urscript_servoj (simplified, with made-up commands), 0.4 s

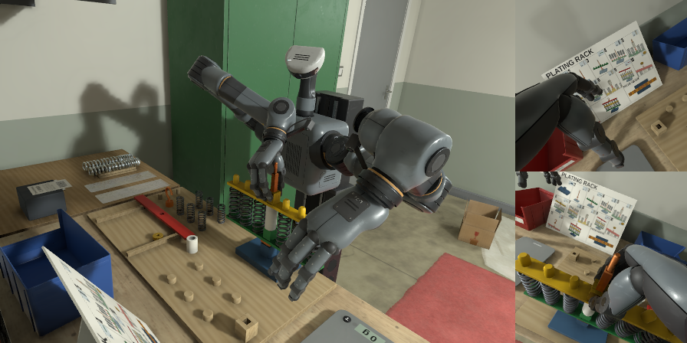R joints 124 31 -83 120 75 -66 126, 379 235 1118, -3 34 -94, 99 12 1, 24, tips 17 25 123, 25 66 125, 6 65 125, -13 42 57. L joints 36 88 -1 79 98 -85 6, 560 531 1173, 0 -26 -97, -100 1 0, 96, tips 17 13 122, 29 -106 123, 6 -107 125, -18 -107 121. Torso joints 617. Camera 898 807 1486, -59 -72 -38, -79 61 6
right: servoj([2.1574, 0.5415, -1.4515, 2.1017, 1.3065, -1.1604, 2.2042])
right: rq_move(190)
right: set_thumb([0.017, 0.025, 0.123])
right: set_index([0.025, 0.066, 0.125])
right: set_middle([0.006, 0.065, 0.125])
right: set_ring([-0.013, 0.042, 0.057])
left: servoj([0.6255, 1.5378, -0.0201, 1.3711, 1.7046, -1.4837, 0.1079])
left: rq_move(0)
left: set_thumb([0.017, 0.013, 0.122])
left: set_index([0.029, -0.106, 0.123])
left: set_middle([0.006, -0.107, 0.125])
left: set_ring([-0.018, -0.107, 0.121])
set_torso([0.617])

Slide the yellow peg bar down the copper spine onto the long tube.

right: servoj([2.1599, 0.6286, -1.4059, 2.1431, 1.3546, -1.1754, 2.1467])
right: rq_move(147)
right: set_thumb([0.017, 0.015, 0.123])
right: set_index([0.026, 0.077, 0.125])
right: set_middle([0.006, 0.077, 0.125])
right: set_ring([-0.013, 0.041, 0.061])
left: servoj([0.6233, 1.5395, -0.0181, 1.3759, 1.7053, -1.4831, 0.1114])
